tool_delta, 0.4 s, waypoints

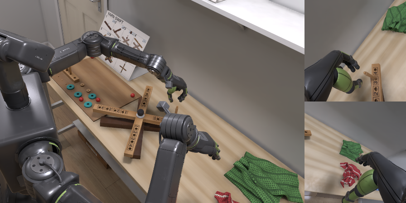R 189 658 479, 0 100 0, 89 0 45, 96, tips 15 -12 123, 21 106 124, 4 106 125, -13 107 122, -28 104 102. L 183 792 891, 3 100 1, -95 3 -31, 26, tips 15 -26 124, 24 -67 126, 6 -67 125, -10 -40 64, -21 -39 58. Base. Camera 1023, 6 67 74, 100 -9 0

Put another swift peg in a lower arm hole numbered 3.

R501500500500500500500 L370599503500499468499t500499500i500501500m500500500r500500501l500500501 B500500500
